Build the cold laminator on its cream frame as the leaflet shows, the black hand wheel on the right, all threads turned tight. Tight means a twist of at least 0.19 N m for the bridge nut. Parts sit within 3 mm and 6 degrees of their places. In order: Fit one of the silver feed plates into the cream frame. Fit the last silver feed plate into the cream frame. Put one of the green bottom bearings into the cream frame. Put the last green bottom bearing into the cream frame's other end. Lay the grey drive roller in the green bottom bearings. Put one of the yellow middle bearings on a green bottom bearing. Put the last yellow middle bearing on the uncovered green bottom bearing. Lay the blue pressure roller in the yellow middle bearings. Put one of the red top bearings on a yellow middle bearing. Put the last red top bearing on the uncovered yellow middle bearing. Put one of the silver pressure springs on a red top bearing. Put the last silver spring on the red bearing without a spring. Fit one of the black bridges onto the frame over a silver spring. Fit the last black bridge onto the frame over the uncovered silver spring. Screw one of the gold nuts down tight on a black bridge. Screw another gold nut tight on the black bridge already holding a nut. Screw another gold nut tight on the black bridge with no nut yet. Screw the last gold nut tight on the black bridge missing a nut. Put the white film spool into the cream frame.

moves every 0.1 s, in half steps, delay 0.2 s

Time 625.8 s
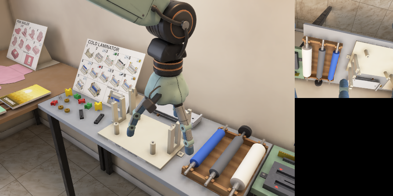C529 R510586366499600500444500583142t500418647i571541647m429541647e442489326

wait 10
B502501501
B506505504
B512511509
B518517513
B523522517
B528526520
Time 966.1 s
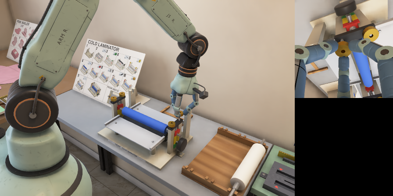C529 R529618434491600501400491496019t500482646i515508646m485508647e471500410

R500504500
R500506500
R500506502i490494495m512493494
R500506500
R500508500
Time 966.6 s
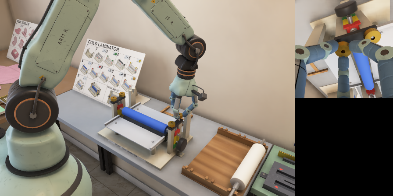C529 R528620434492600501400492496019t500482646i514509646m484508647e472500410

R500508500
R500508500
hold
R500500500
hold
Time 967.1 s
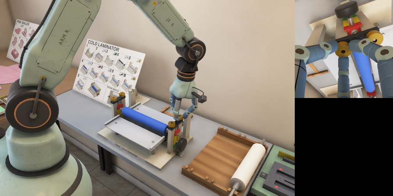C529 R528621434492600501400492496019t500482646i515508646m485508647e473501411

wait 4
Rt500506497i492496496m509496496
Rt500502499i497499499m503498499
R500500500500498498500t500499500i501501500m499500500
R498500500500498496500t500497500i503502500m497501500
R498502502500500494500t500495500i504502500m496502500
R500502502500500494500t500494500i505503500m494504500
R500502500500500494500t500497500m496503500
R500502500498500494500
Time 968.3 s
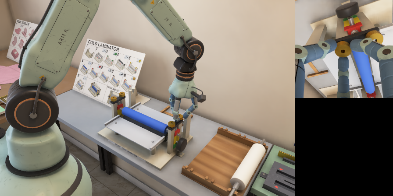C529 R528621434495600501400495495027t500477646i518510647m481510647e471500411

R500500500498500496500
hold
hold
hold
R500500500500504500500t500504500i496498500m505497500
R500500500500506500500
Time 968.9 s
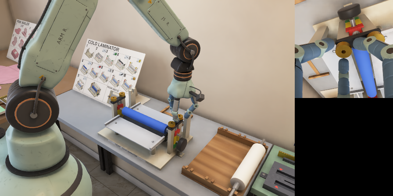C529 R528622434499600500400499495033t500475646i521512647m478512647e470499411

R500500500500506500500t500504500i496498500m505497500
R500500500500508500500t500504500i495497500m505497499
R500500500500508500500t500504500m505497499
R500500500500514500500t500504500i498499500m501500500
R500500500500552500500t500503499i495497498m505498498
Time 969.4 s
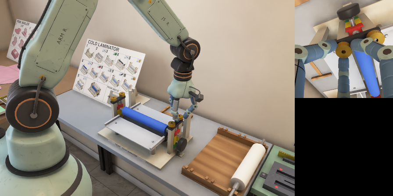C529 R528622434499600500400499501022t500481646i517510647m484509647e470499411

R500500500500594500500t500508496i488493493m512493493
R500500498500610500500t500513493i481490489m518488489
R500500498500614500500t500514493i480490488m519487488
R500500500500616500500i481491489
R500498500500616500500
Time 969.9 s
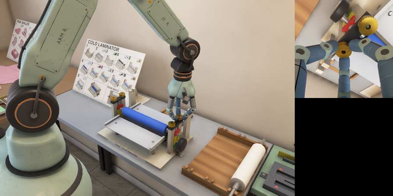C529 R528622434499600500424499565018t500483646i515508646m486509646e470499411

R500498498500616500500m518487489
R500500498500618500500
R500500498500618502500
R500498498500616502500
R500498498498616500500
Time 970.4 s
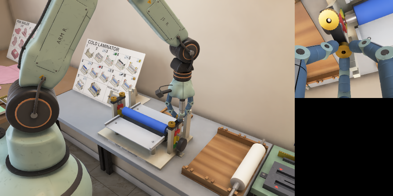C529 R529622434499600500533500594018t500483646i514509646m486509646e470499411

R498500498498614500500
R498500498500616500500
R498498498500616500500m517486489
R498498498500616500500
R498498498500616500500
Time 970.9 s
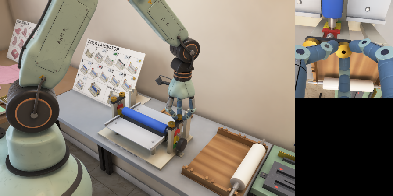C529 R529622434500600500597501524018t500483646i515509646m486509646e470499411

R498498498500616500500
R498500498500616500500
R498498498500616500500
R498498500500616500500
R498498500500616500500
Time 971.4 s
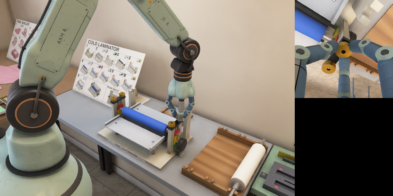C529 R529622434499600499558500418018t500483646i515508646m486509646e470499411

R498498500500616500500m516486489
R498498500500616500500
R498498500500616500500
R500498500500616500500
R500498500500608500500
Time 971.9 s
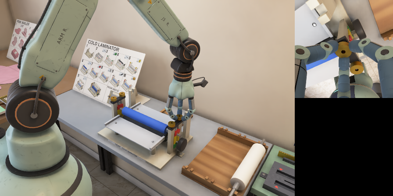C529 R528622434499600500464499407018t500482646i515508646m486508646e470499411

R500498500500568500500
R500498500500524500500
hold
hold
hold
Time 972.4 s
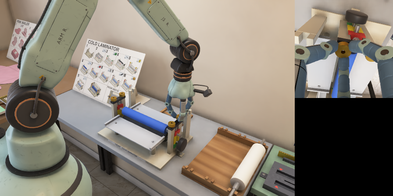C529 R528622434499600500416499446018t500482646i514508646m486508646e470499411

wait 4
R500496500500494500500t500507497i491495496m508492495
R500496500500482500500t500499500i499500500m501500500
R500498500500444500500t500498500i502501500m498501500
R500498500500404500500t500496500i503502500m497502500
R500500500500386500500t500495499i505502499m495504499
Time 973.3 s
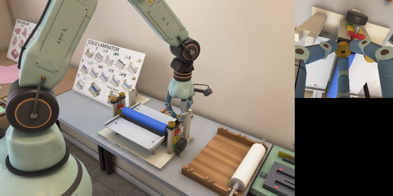C529 R528622434499600500429499429022t500480647i516510647m484508647e470499411

R500500500500382500500t500496500i505502500
R500500500500382500500t500498500m497502500
R500500500502382500500
R500500500502382500500
R500500500500382500500
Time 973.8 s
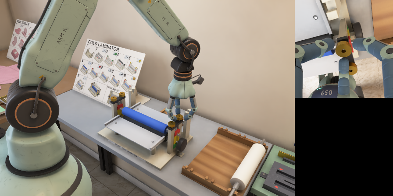C529 R528621434499600500531500405032t500475646i521512646m479512646e470499411

R500500500500384500500
R500500500500382500500
R500500498500382500500
R500500500500382500500
R500500500500382500500
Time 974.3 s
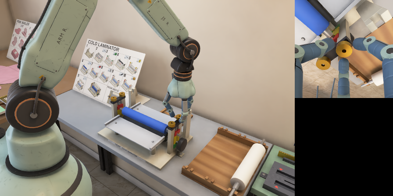C529 R528621434499600500600501497032t500475646i521512646m479512646e470499410

R500500500500384500500
R500500500500384500500
R500500500500382500500
R500500500500380500500
R500500500500384500500
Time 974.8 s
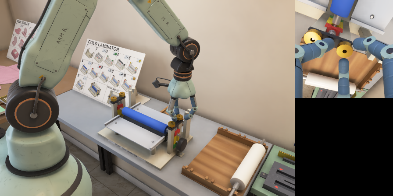C529 R528621434499600500556501583032t500475646i521512646m479512646e470499410

R500500500500382500500
R500500500500382500500
R500500500500382500500
R500500500500380500500
R500500500500382500500
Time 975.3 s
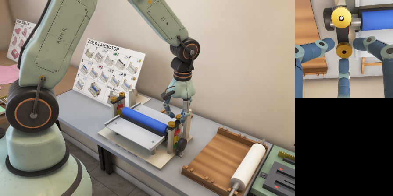C529 R528621434499600500450500587032t500475646i521512646m479512646e470499410

R500500500500382500500
R500500500500382500500
R500500500500390500500
R500500500500430500500
hold
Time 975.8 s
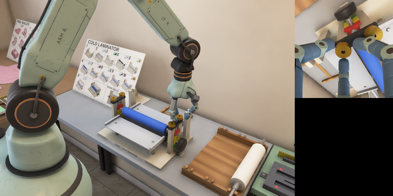C529 R528621434499600499401499490032t500475646i521512646m479512646e470499411

hold
R500500500502500500500
hold
hold
hold
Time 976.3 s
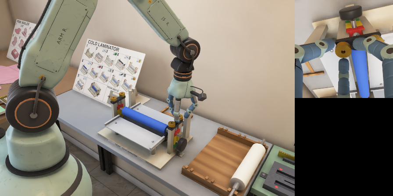C529 R528621434499600500401499485032t500475646i521512646m479512646e470499410

hold
hold
R500502500
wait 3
R500500500500502500500t500504500i496498500m504498500
R500500500500506500500
R500500500500508500500t500504500i496498500m504498500
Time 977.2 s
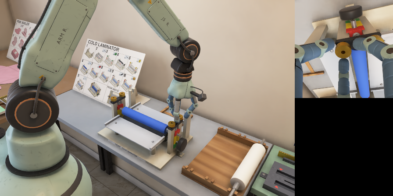C529 R528622434499600500401499486029t500477646i520511647m480511647e470499410

R500500500500508500500t500504500i496498500m504498500
R500500500500506500500t500504500i496498500m504498500
R500500500498514500500t500499500i496498500m502499500
R500500500498554500500t500501500i499499500
R500500500500594500500t500507497i492496496m508495496
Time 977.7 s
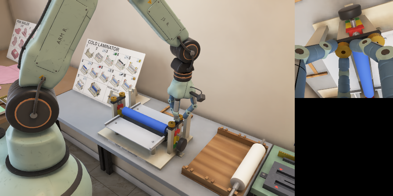C529 R528622434499600499400499501022t500480647i516508647m484510647e470499411

R500500500500612500500t500512494i485492491m515490491
R500500500500618500500t500515493i480490488m519487488
R500500500500618500500i481490489
R502498500500618500500t500513494
R502498500500618500500i482491489
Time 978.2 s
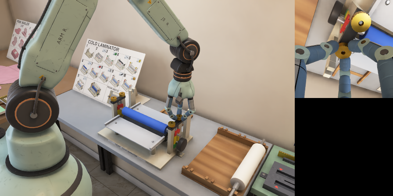C529 R528622434499600500442500582018t500483646i514507646m486511646e470499411

R502498500500620500500
R502498498500618500500
R502498498500618500500
R500498498500618500500
R500498498500618500500i481491489m516485489
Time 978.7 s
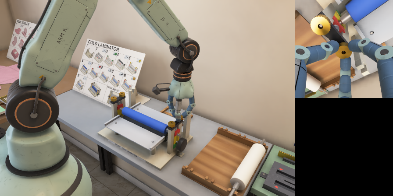C529 R528622434499600500548500588018t500483646i515507646m487511646e470499411

R500498498500620500500
R500498498500618502500
R500498496500618502500
R500498496500616500500
R498498498500618500500
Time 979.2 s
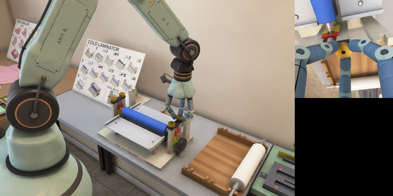C529 R529622434499600500600501495018t500483646i515507646m487511646e470499411

R498498498500618500500
R498500498500618500500
R498498498500616500500m515485490
R498498498500618502500
R498500498500618502500
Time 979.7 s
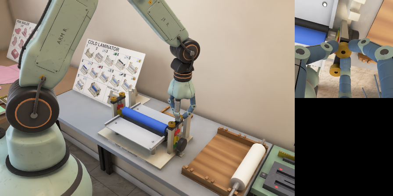C529 R529622434500600500540500408018t500483646i515507646m487510646e470499411

R498498500498618500500
R498498500498618500500
R498500500500616500500
R498498500500610500500
R498498500500568500500
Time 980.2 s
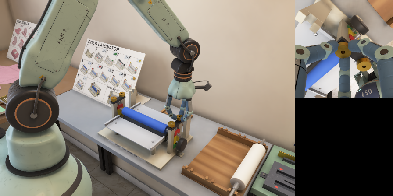C529 R529622434499600500436499424018t500482646i515507646m486510646e470499411

R500500502500524500500
hold
hold
R500498500500494500500t500511495i486494493m512489492
R500498500500482500500t500504499i495498498m504496498
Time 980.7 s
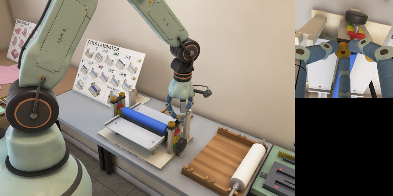C529 R529622434499600500415499447018t500482646i515507646m486510646e470499411

R500498502500442500500t500499500i501500500m499501500
R498500502500402500500t500497500i503501500m498502500
R498500500500384500500t500495500i504502500m497503500
R500500500500384500500t500494500i505503500m495503500
R500500500500382500500t500496500m496501500
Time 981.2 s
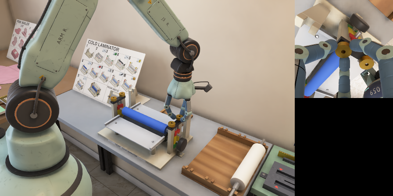C529 R528622434499600500465500406024t500479646i517509646m483511647e470499411

R500500500500380500500t500499500i502502500m497500500
R500500500500382500500
R500500500500382500500
R500500500500380500500
R500500500500380500500
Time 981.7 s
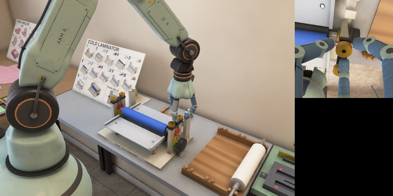C529 R528622434499600499568500427032t500476646i521512647m479512647e470499411

R500500500500382500500
R500500500500380500500
R500500500500382500500
R500500500500382500500
R500500500500382500500
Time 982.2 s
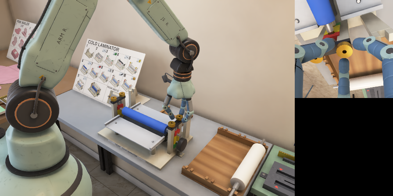C529 R528622434500600500595500530032t500476646i521512647m479512647e470499411

R500500500500380500500
R500500500500380500500
R500500500500382500500
R500500500500382500500
R500500500500380500500
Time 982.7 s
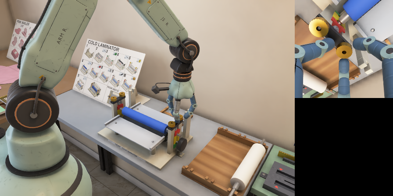C529 R528622434499600500504500600032t500476646i521512647m479512647e470499411

R500500500500382500500
R500500500500382500500
R500500500500382500500
R500500500500384500500
R500500500500384498500
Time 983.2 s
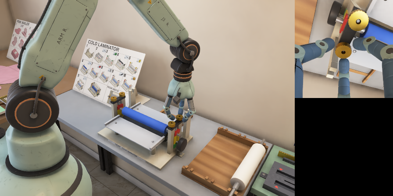C529 R528622434499600500417499556032t500476646i521512647m479512647e470499411

R500500500500390498500
R500500500500430500500
R500500500500476500500
hold
hold
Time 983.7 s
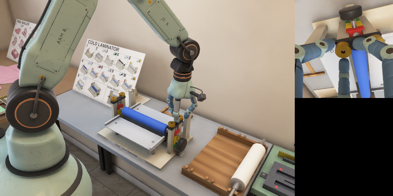C529 R528622434499600500401499484032t500476646i521512647m479512647e470499411

R500500500500504500500t500505500i496498500m505497500
R500500500500506500500
R500500500500508500500t500505500i496498500m505497500
R500500500500508500500t500505500i496498500m505497500
R500500500500506500500t500501500i496498500m505497500
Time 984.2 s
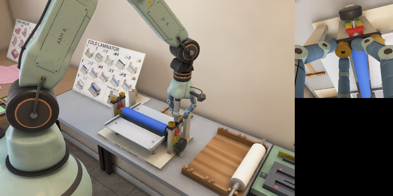C529 R528622434499600500401499488023t500480647i517510647m483510647e470499411

R500500500500514500500t500499500i495497500m501499500
R500500500500554500500t500505498i495497498m506496497
R500500500500594500500t500512495i489494493m513492492
R502500500500614500500t500517493i482491489m519487488
R502500500500618500500t500516492i482491489m519486487
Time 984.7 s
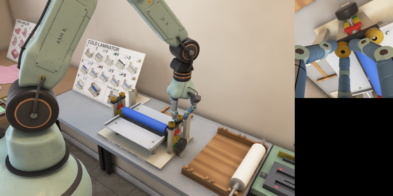C529 R528622434500600500408500538018t500482647i515508646m486510647e470499411

R500500500500618500500
R500500498500618500500m517484488
R500500498500618502500
R500498498500618502500t500514493
R500498498500618500500
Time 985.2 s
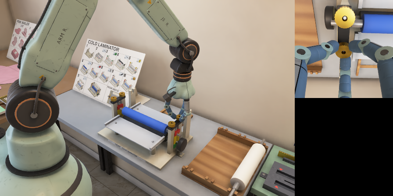C529 R528622434499600500483500599017t500483646i514508646m487511647e470499411

R500500498500618500500
R500500498500618500500
R500498498500618500500i482490489m516483488
R500498498500616500500
R500500498500620502500
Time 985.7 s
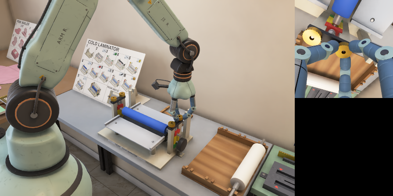C529 R529622434500600500580500559017t500483646i514508646m487511647e470499411

R498500498500618502500
R498498498500616500500
R498498498500616500500
R498500498500618500500
R498500498500618500500
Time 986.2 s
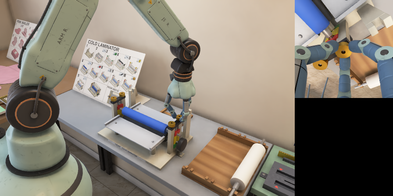C529 R529622434499600500589501454017t500483646i514508646m486510647e470499411

R498498498500618500500i482491489m516483488
R498498498500618500500
R498500500500618500500
R498500500500618500500
R498498500500618500500
